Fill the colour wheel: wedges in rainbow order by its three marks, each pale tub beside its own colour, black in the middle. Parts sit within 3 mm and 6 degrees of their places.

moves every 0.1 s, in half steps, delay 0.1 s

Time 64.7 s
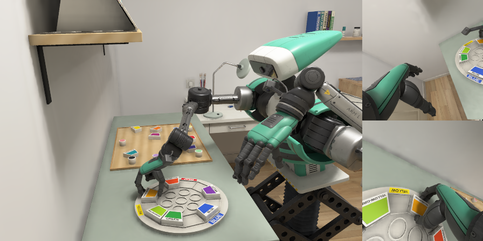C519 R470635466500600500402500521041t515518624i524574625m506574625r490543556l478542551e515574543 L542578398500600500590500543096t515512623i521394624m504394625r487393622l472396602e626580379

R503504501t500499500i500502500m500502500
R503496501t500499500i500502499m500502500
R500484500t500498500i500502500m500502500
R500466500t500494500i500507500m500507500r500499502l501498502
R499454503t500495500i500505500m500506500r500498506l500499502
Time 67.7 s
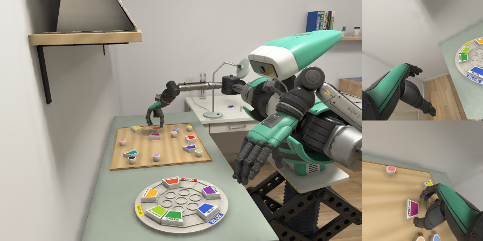C519 R462622612500600499416501554056t515512624i524582625m506583626r490540566l479539560e565577628 L542578398500600500590500543096t515512623i521394624m504394625r487393622l472396602e626580379

R496518597503508501500
R496522571
R497522549501504502500
R499514524
R501506508
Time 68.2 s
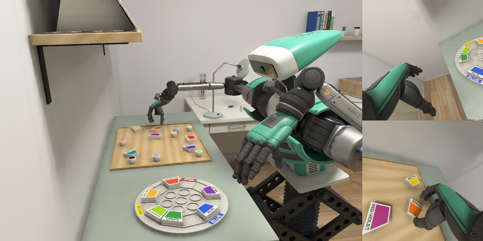C519 R461626631500600500419500558055t515512624i524582625m506583626r490540566l479539560e566578629 L542578398500600500590500543096t515512623i521394624m504394625r487393622l472396602e626580379

R500500500
hold
hold
hold
R500510500
R501520497
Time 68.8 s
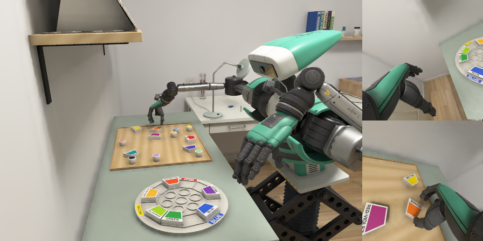C519 R461628632500600500419500559056t515512624i524582625m506583626r490540566l479539560e567578629 L542578398500600500590500543096t515512623i521394624m504394625r487393622l472396602e626580379

R502532499
R500536500
R501532502
R500522500
R500512500
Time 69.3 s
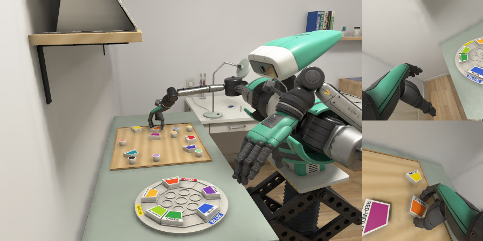C519 R462635632500600500419500559056t515512624i524582625m506583626r490540566l479539560e566578628 L542578398500600500590500543096t515512623i521394624m504394625r487393622l472396602e626580379

hold
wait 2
Rt500505500i499495500m500495500
hold
Rt500505500i500495500m500495500
Rt500504500i500495500m500494500
